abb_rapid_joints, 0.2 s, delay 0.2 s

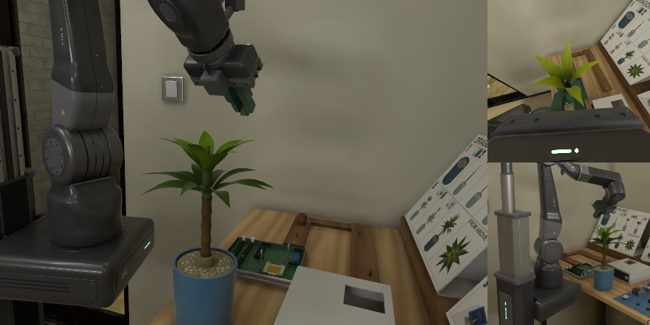R joints 31 6 96 50 87 77, 392 -47 379, 32 70 -64, 91 -41 0, 15. Torso joints 481. Base. Camera 437 -665 407, -6 98 -21, 100 7 5
MoveAbsJ [30.6,6.1,95.9,50.0,87.1,76.7], vmax, fine, tool0;
g_MoveTo 14.9;
Set_torso [481.2];
Set_base [0.0,0.0,0.0];

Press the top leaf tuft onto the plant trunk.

MoveAbsJ [45.5,6.6,95.0,48.1,93.4,71.8], vmax, fine, tool0;
g_MoveTo 0.0;
Set_base [0.2,0.1,0.0];
